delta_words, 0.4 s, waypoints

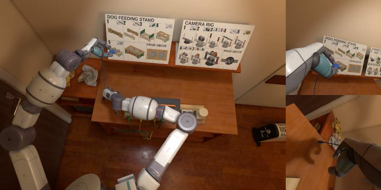R -214 1296 556, 23 77 59, -94 1 35, 24, tips 21 27 153, 22 89 155, 9 54 93. L -183 871 617, 73 67 10, 10 3 -99, 2, tips 26 -42 153, 28 -74 155, 9 -56 79. Base. Camera 2181, 1 93 38, 100 -1 0

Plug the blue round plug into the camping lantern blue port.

R left 15 down 14 near 2 tipaway 1 ccw 1 close 1t500499500i500500500m500500499 L up 1 tipaway 0 close 2t504476491i501524490m500501501
